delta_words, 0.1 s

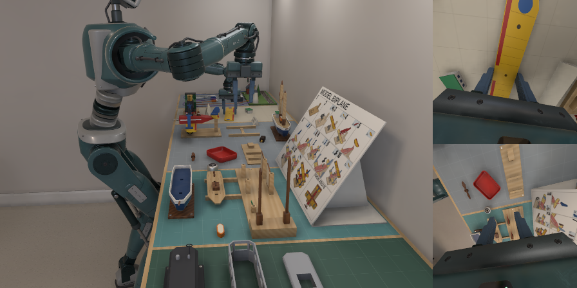R 84 267 1165, -3 100 0, 100 3 6, 40. L 61 486 1813, 0 100 -1, -100 0 8, 48. Base. Camera 500, -1 34 94, 100 2 0

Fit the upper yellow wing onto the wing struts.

R right 0 L left 1 up 26 near 2 tipaway 0 close 7 B500500500
